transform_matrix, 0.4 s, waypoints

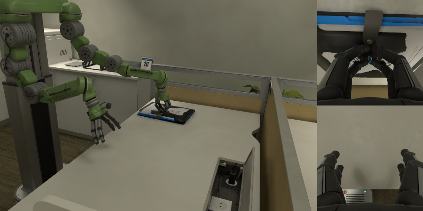R 559 -206 108, 47 0 -88, 0 -100 0, 126, tips 18 -74 147, 18 74 147, -18 74 146, -18 -74 146. L 645 348 45, 2 26 -96, -100 7 0, 2, tips 18 10 147, 18 -8 145, -18 -11 146, -18 10 146. Base. Camera 1130 -1113 653, -31 88 -35, 94 35 3
right matrix: 0.881 0.000 0.473 0.559 0.000 -1.000 -0.001 -0.206 0.473 0.001 -0.881 0.108; gripper: 0.126; thumb: 0.018 -0.074 0.147; index: 0.018 0.074 0.147; middle: -0.018 0.074 0.146; ring: -0.018 -0.074 0.146
left matrix: -0.065 -0.998 0.019 0.645 -0.963 0.067 0.262 0.348 -0.263 -0.001 -0.965 0.045; gripper: 0.002; thumb: 0.018 0.010 0.147; index: 0.018 -0.008 0.145; middle: -0.018 -0.011 0.146; ring: -0.018 0.010 0.146
base: 0.000 0.000 0.000

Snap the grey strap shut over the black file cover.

right matrix: 0.881 0.000 0.473 0.559 0.001 -1.000 -0.002 -0.207 0.473 0.002 -0.881 0.108; thumb: 0.018 -0.074 0.146; ring: -0.018 -0.074 0.147
left matrix: -0.068 -0.998 0.017 0.638 -0.963 0.070 0.260 0.347 -0.261 0.002 -0.965 0.015; gripper: 0.006; thumb: 0.018 0.009 0.146; index: 0.018 -0.011 0.147; ring: -0.018 0.011 0.146
